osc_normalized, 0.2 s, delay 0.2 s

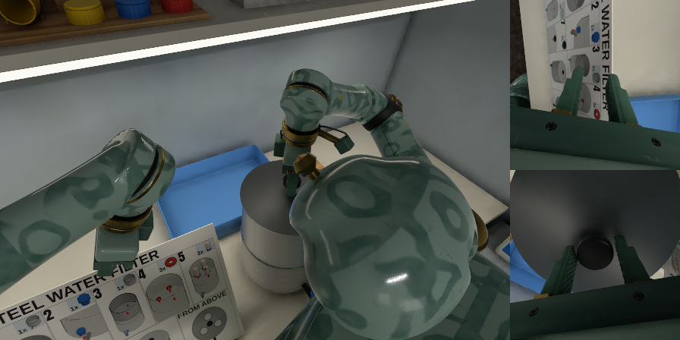R 357 -181 320, 0 -1 -100, -60 80 -1, 46. L 416 192 355, 26 33 -91, 88 -46 9, 28. Base. Camera 91 195 784, 51 -51 -69, -68 -73 3

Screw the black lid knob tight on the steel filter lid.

[-0.003, -0.001, -0.012, 0.000, 0.001, 0.386, 0.03, 0.000, 0.000, 0.000, 0.000, 0.000, 0.000, 0.49, 0.000, 0.000, 0.000]
